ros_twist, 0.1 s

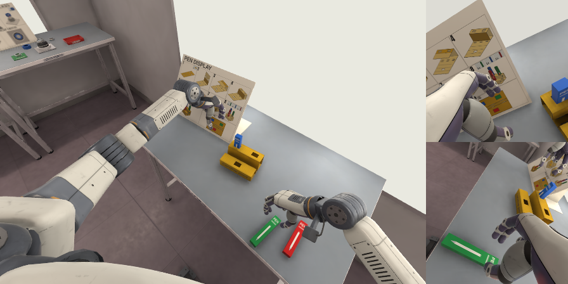R 404 -107 922, -14 10 -99, 56 83 0, 43, tips 15 18 124, 23 76 125, 6 76 125, -10 40 66, -21 39 60. L 717 185 992, -6 -17 -98, -95 31 0, 64, tips 15 -7 124, 23 -86 125, 6 -86 125, -10 -40 66, -21 -40 59. Camera 125 23 1557, 63 19 -75, 29 -96 0

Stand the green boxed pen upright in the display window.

right_twist: {linear: {x: 0.000, y: 0.002, z: -0.119}, angular: {x: 0.00, y: 0.00, z: 0.00}}
right_gripper: {position: 0.043}
right_thumb: {thumb_x: 0.000, thumb_y: 0.000, thumb_z: 0.000}
right_index: {index_x: 0.000, index_y: 0.000, index_z: 0.000}
right_middle: {middle_x: 0.000, middle_y: 0.000, middle_z: 0.000}
right_ring: {ring_x: 0.000, ring_y: 0.000, ring_z: 0.000}
right_little: {little_x: 0.000, little_y: 0.000, little_z: 0.000}
left_twist: {linear: {x: 0.000, y: 0.000, z: 0.000}, angular: {x: 0.00, y: 0.00, z: 0.00}}
left_gripper: {position: 0.065}
left_thumb: {thumb_x: 0.000, thumb_y: 0.000, thumb_z: 0.000}
left_index: {index_x: 0.000, index_y: 0.000, index_z: 0.000}
left_middle: {middle_x: 0.000, middle_y: 0.000, middle_z: 0.000}
left_ring: {ring_x: 0.000, ring_y: 0.000, ring_z: 0.000}
left_little: {little_x: 0.000, little_y: 0.000, little_z: 0.000}
